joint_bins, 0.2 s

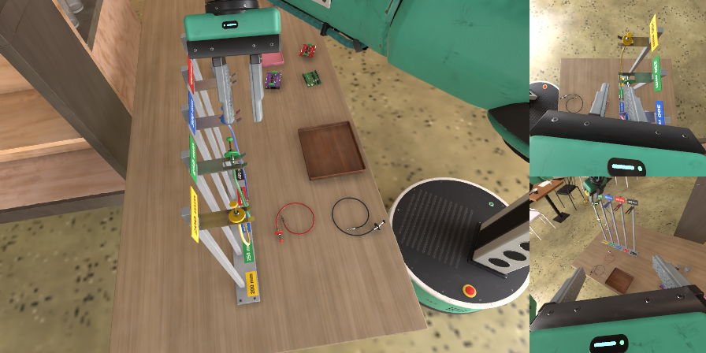R joints 83 31 -34 100 -80 84 -5, 573 -74 668, 21 83 -52, 97 -25 -1, 110. L joints 128 45 -129 76 -87 115 133, 603 513 508, -30 51 -81, 89 46 -4, 28. Torso joints 734. Camera 416 732 829, 30 -39 -87, -87 -49 -8

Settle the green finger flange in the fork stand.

127 128 128 129 128 128 128 255 123 120 116 112 134 127 140 66 129
